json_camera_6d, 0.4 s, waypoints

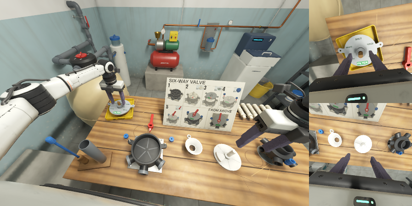R 357 153 372, 0 70 71, 99 11 -11, 80. L -247 -4 704, 0 70 72, 99 9 -8, 66. Base. Head 9 46. Camera 587, 0 -69 -72
{"right": {"position": [0.357, 0.153, 0.372], "rotation": [0.156, -0.704, 0.692, 0.988, 0.113, -0.108], "gripper": 0.080}, "left": {"position": [-0.247, -0.004, 0.704], "rotation": [0.124, -0.712, 0.692, 0.992, 0.091, -0.084], "gripper": 0.066}, "base": [0.000, 0.000, 0.000], "head": [0.156, 0.804]}

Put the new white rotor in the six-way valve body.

{"right": {"position": [0.376, 0.205, 0.460], "rotation": [0.156, -0.711, 0.686, 0.988, 0.114, -0.107], "gripper": 0.045}, "left": {"position": [-0.247, -0.004, 0.704], "rotation": [0.124, -0.711, 0.692, 0.992, 0.092, -0.083], "gripper": 0.066}, "base": [0.000, 0.000, 0.000], "head": [0.156, 0.804]}
